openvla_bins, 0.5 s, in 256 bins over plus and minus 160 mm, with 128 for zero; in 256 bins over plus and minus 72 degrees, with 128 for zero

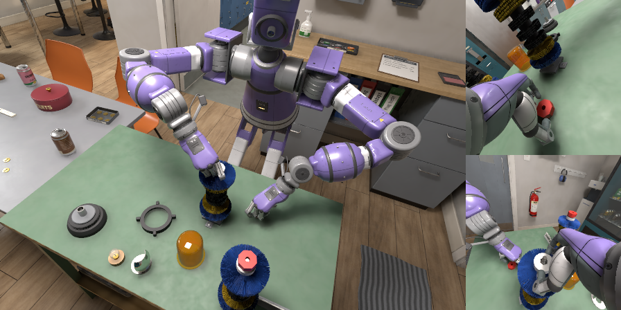R -44 43 729, 28 55 79, 46 65 -61, 24, tips 17 20 106, 16 74 108, 6 45 62, -11 43 56. L 96 203 889, -7 71 70, 87 -29 39, 31, tips 16 -15 108, 16 -79 109, 6 -43 74, -10 -40 66. Base. Camera 776, 8 -71 -70

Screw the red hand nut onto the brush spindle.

128 128 128 128 128 128 85 127 124 129 127 133 129 128 127 133 128 127 132 125 134 135 128 128 128 10 129 117 127 129 140 127 128 128 128 128 128 128 128 128 128
